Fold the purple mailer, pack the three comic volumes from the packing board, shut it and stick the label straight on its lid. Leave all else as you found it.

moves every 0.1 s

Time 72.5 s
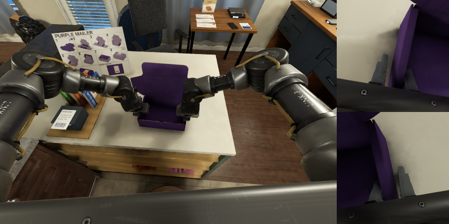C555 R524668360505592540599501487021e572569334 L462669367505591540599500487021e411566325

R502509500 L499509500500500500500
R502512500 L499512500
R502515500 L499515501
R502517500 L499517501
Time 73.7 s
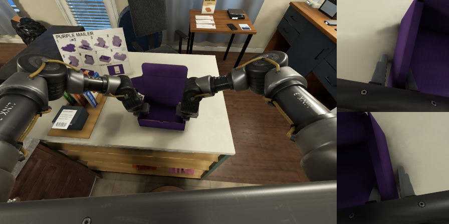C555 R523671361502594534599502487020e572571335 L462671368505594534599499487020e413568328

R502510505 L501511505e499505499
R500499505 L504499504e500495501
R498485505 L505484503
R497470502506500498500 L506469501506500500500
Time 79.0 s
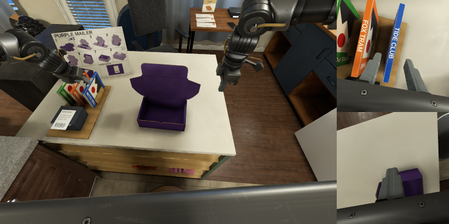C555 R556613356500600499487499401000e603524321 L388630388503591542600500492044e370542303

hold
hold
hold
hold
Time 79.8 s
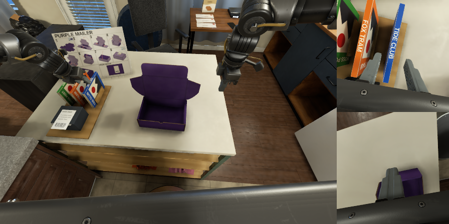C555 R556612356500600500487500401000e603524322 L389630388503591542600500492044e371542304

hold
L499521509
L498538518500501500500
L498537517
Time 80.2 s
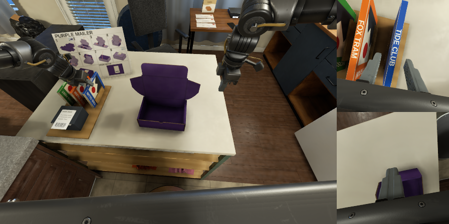C555 R556612356500600500487500401000e603524322 L388640393504591542600500492044e374548308

L499520511
hold
R500499498
hold
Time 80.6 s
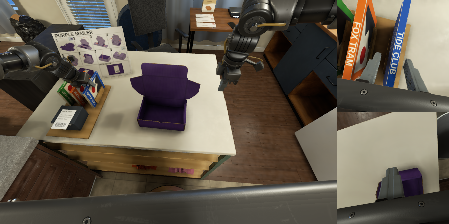C555 R556612356500600500487500401000e603524322 L388642394504591542600500492044e376551310

L500500500500500500460
L500501501500500500460
L500501500500500500460
hold
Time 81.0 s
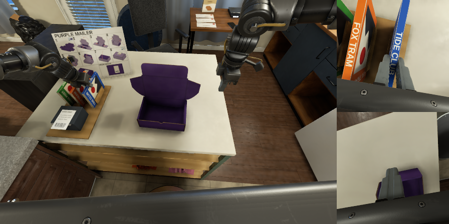C555 R556613356500600500487499401000e603524321 L388643394504591542600500492013e376551309

hold
hold
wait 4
L500498500
hold
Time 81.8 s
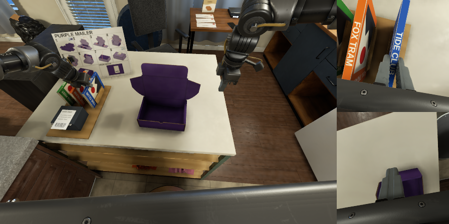C555 R556613356500600500487500401000e603524321 L388643394504591542600500492012e376551309

hold
hold
L501477499
L503455497
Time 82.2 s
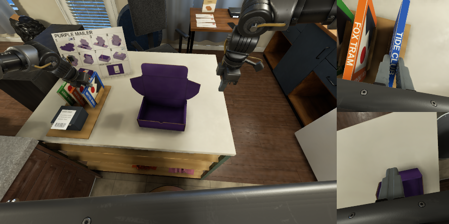C555 R556613356500600499487499401000e603524321 L388640394504591542600500492012e376550309

L511445490
L519451482500501500500e490466487
L526465479500507501500e491473487
L527480480501514501500e491482488
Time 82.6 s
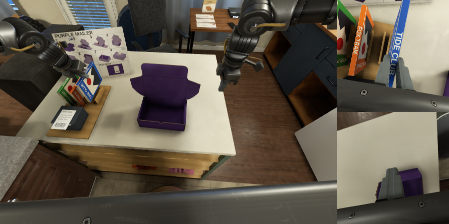C555 R556613356500600500487500401000e603524322 L395621389504590543599501488012e372537304

L523492484502522501500
L518496487503527501500
L516498489503530502500
L517498489504531502500
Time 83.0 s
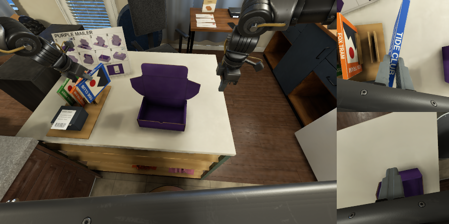C555 R556613356500600500487499401000e603524321 L403619383517589542589504455012e368534300

L517498489504531502500
L518499490504530502500e495504496
L518499491504530502500e499504500
L518500491503530502500e502501502
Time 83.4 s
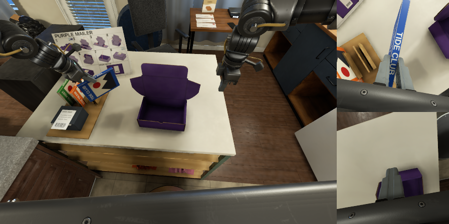C555 R556613356500600500487500401000e603524322 L410619378532588536562510422012e366535299

L518499492504530502500
L519498492504530502500
L524499489505529503500e505502506
L530499486508526503500
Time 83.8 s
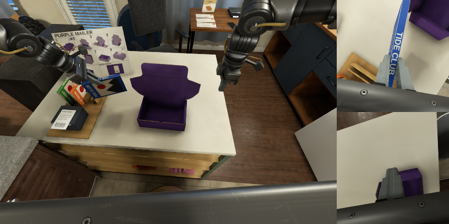C555 R556612356500600500487500401000e603524321 L418618375542587525524516404012e369535301

L538501482511519503500
L545502478514514502500
L550503476516512501500
L552503476516512501500
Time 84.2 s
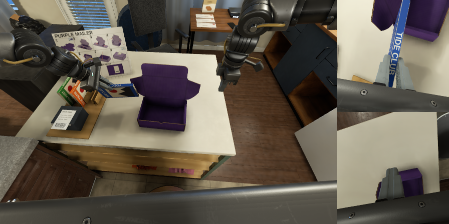C555 R556613356500600500487499401000e603524322 L435620367545584531501535406012e368537300

L552504478515510501500
L553505480514509501500
L555505484513505500500e521508520
L555504487510502499500
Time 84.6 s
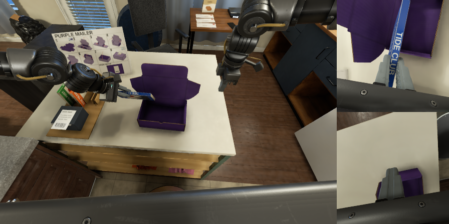C555 R556613356500600500487500401000e603524322 L457622359548577542490553416012e373541305

L556504488509500499500
L555504489509500499500
L555504489509500498500
L552505490508501498500e542514524
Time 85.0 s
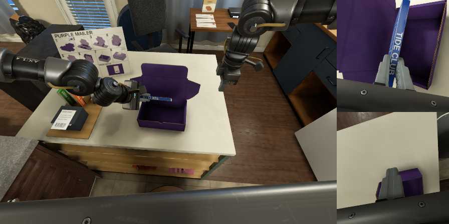C555 R556613356500600500487500401000e603524322 L479624354549570552490563423012e388546317

L533503493505501499500
hold
hold
hold
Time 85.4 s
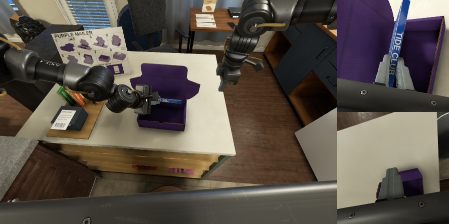C555 R556613356500600500487500401000e603524321 L488625352550568554490566426012e395548320

L499499500
hold
L501499500501500500500
L501499500
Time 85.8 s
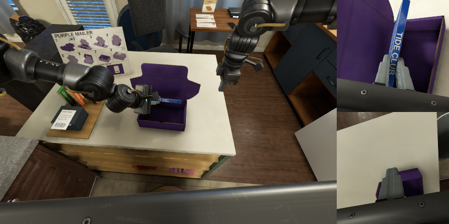C555 R556613356500600500487499401000e603524321 L488625353550568554490567426012e395548320

L500500500
L500500500
hold
hold
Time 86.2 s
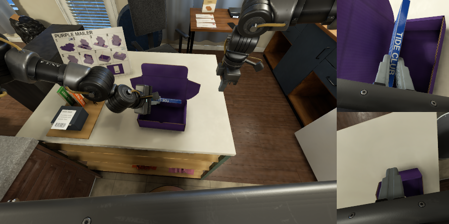C555 R556613356500600500487500401000e603524322 L488625353550567555490567426012e396548321

L501520505
L501541510500500499500
L500554513e503546499
L500552513e504542498
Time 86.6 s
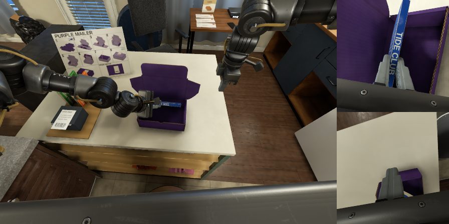C555 R556613356500600500487500401000e603524322 L489638356550567554491567426012e396560320

L500537509
L501522504500500500523
L501508502
L500504502498500500540
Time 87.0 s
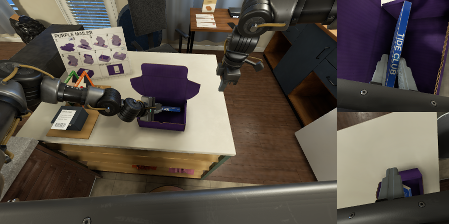C555 R556613356500600500487500401000e603524322 L489649359550567554491567426026e397568320

L499502503497499502530
L500501504496497504538
L500501505495496506500
L500502505494496506530
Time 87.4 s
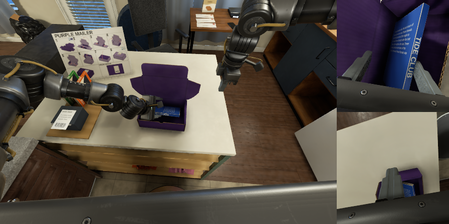C555 R556613356500600500487500401000e603524321 L489650360546572552490562422079e401566322

L500503506492495507500
L500505506491495508517
L499508505490495510500
L499511503490495510500
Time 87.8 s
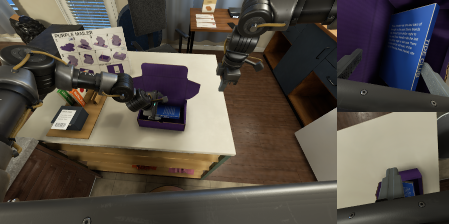C555 R556613356500600500487500401000e603524322 L489652363534583545489551415110e411561325

L499514501488495512500
L498517498487495513500
L498518497487495513500
L498520497487496512500
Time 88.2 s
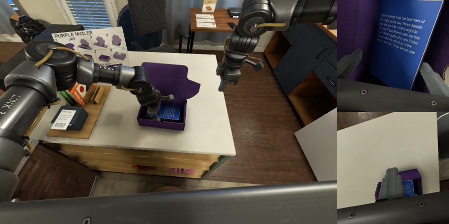C555 R556613356500600500487500401000e603524322 L488658362516594531488533406110e426560328

L498520497488497511500
L498518497489498510500
L499516497489499507500
L500514497491500504500
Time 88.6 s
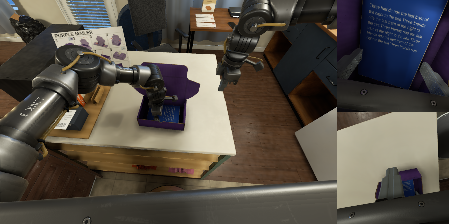C555 R556613356500600500487500401000e603524321 L487666361502599515488515402110e439564327

L499510496494500501500
L500501496496500500500
L499484496
L500470496
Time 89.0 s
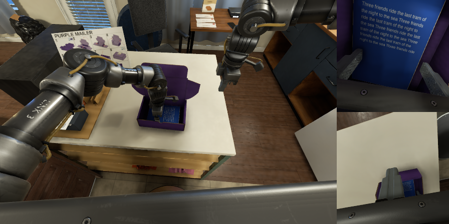C555 R556613356500600500487499401000e603524321 L487666360501600508487508401110e442564327

L499475498
L500489499
hold
L500500500
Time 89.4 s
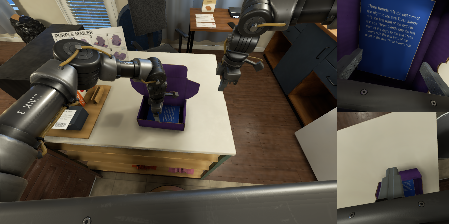C555 R556613356500600500487500401000e603524322 L487660359501600509488509401110e440560328

hold
L498486499
L495462496
L483450495501495500500
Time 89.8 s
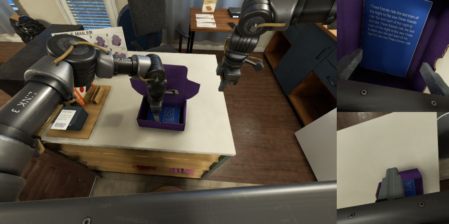C555 R556613356500600500487499401000e603524321 L486653359501600509488509401110e437555328

L467455494501487499500
L451468494501480497500
L441478495502477497500
L437483497502476497460
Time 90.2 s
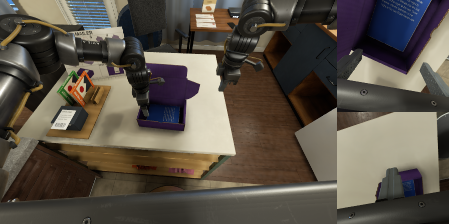C555 R556613356500600500487500401000e603524322 L469639357502599512511512401110e417546327

L438485500502477496460e441488483
L441487505503476495460e444491480
L443488511504474493460
L442489515505472492464
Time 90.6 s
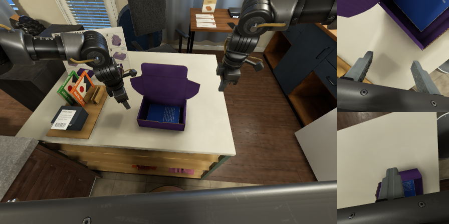C555 R556613356500600500487500401000e603524322 L445633359504598517545514412065e393542319

L441490517506471491500
L440490517506471491500
L439490518506471491500
L440489518506471491500
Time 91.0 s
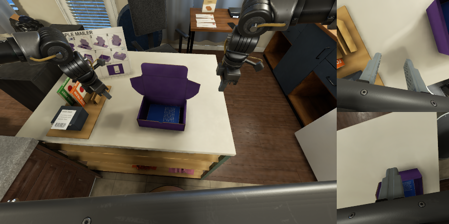C555 R556613356500600500487500401000e603524321 L421629366508596528578511439044e374544307

L439490518506471492500
L441490518506471492500
L444491517506471492500
L447495520506476493500e485503483
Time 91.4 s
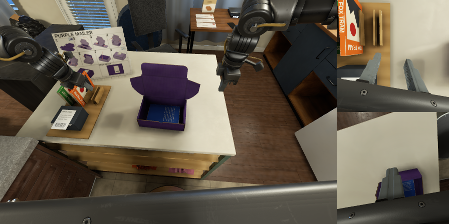C555 R556613356500600500487500401000e603524322 L397625373505592538597504476044e362547296

L448501525504484495500e494503493
L448509531502492498500
L449516535
L462516530
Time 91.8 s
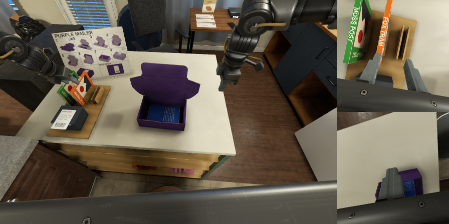C555 R556612356500600500487500401000e603524322 L375628385504591542600500491044e363549298

L481508516
L496502504
hold
L501499499
